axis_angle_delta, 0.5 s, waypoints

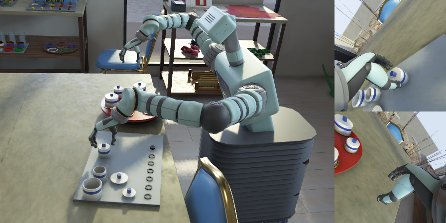R 558 -333 151, 0 0 -100, 100 9 0, 57, tips 13 4 105, 17 74 105, 3 74 105. L 686 260 66, 0 0 -100, -100 -4 0, 47, tips 13 -10 105, 18 -70 105, 4 -70 105. Base. Camera 675 1303 765, -17 -86 -48, -99 16 7

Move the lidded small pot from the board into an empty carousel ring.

right position: 0.0 0.0 0.0; gripper: 5.7; thumb: 0.0 -0.1 0.0; index: 0.0 0.0 0.0; middle: 0.0 0.0 0.0
left position: 0.2 0.1 -1.1; gripper: 5.2; thumb: 0.0 0.2 0.0; index: 0.0 -0.1 0.0; middle: 0.0 -0.1 0.0
base: 0.0 0.0 0.0
